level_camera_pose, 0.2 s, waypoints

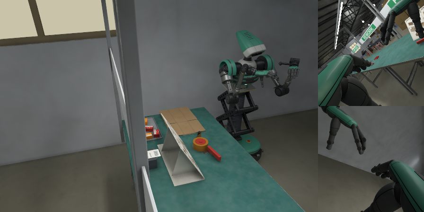R 831 669 1657, 49 82 -30, 76 -57 -31, 96, tips 15 -12 123, 21 106 124, 4 106 125, -13 107 122, -28 104 102. L 1006 669 1694, -21 81 -55, 46 58 67, 96, tips 15 12 123, 21 -106 124, 4 -106 125, -12 -107 122, -28 -104 102. Base. Camera 1021, -2 45 89, 100 5 0
R708667664549582470576443469096t500500500i500500500m500500500r500500500l500500500 L751667674479581445546558567096t500500500i500500500m500500500r500500500l500500500 B500500500

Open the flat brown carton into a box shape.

B506501487
